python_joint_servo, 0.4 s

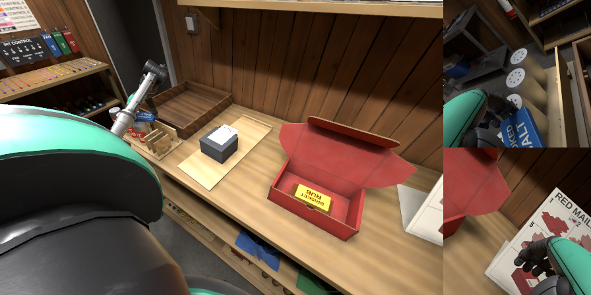R joints 32 88 -49 129 35 -31 52, 452 -258 1008, 28 9 -96, 91 28 29, 72, tips 15 3 125, 21 90 126, 4 90 125, -12 91 122, -28 92 108. L joints 25 52 12 67 1 -105 85, 348 721 994, -1 3 -100, 53 -84 -3, 81, tips 16 0 125, 21 -96 126, 5 -96 125, -14 -94 122, -27 -92 108. Torso joints 345. Base. Head 40 42. Camera 80 54 1406, 54 48 -69, 65 -76 -2
right.servo_j([0.554, 1.540, -0.859, 2.258, 0.615, -0.541, 0.906])
right.gripper.move(0.072)
right.move_thumb(0.015, 0.003, 0.125)
right.move_index(0.021, 0.090, 0.126)
right.move_middle(0.004, 0.090, 0.125)
right.move_ring(-0.012, 0.091, 0.122)
right.move_little(-0.028, 0.092, 0.108)
left.servo_j([0.437, 0.914, 0.216, 1.161, 0.009, -1.834, 1.475])
left.gripper.move(0.081)
left.move_thumb(0.016, 0.000, 0.125)
left.move_index(0.021, -0.096, 0.126)
left.move_middle(0.005, -0.096, 0.125)
left.move_ring(-0.014, -0.094, 0.122)
left.move_little(-0.027, -0.092, 0.108)
torso.move(0.345)
base.move(0.000, 0.000, 0.000)
head.move(0.703, 0.737)

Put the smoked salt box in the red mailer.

right.servo_j([0.554, 1.539, -0.859, 2.260, 0.612, -0.542, 0.909])
right.move_index(0.021, 0.090, 0.125)
right.move_little(-0.028, 0.092, 0.109)
left.servo_j([0.439, 0.914, 0.214, 1.158, 0.008, -1.833, 1.475])
left.gripper.move(0.066)
left.move_thumb(0.015, -0.011, 0.127)
left.move_index(0.020, -0.091, 0.127)
left.move_middle(0.005, -0.092, 0.125)
left.move_ring(-0.013, -0.093, 0.122)
left.move_little(-0.027, -0.095, 0.107)
base.move(0.006, -0.006, 0.087)
head.move(0.700, 0.737)
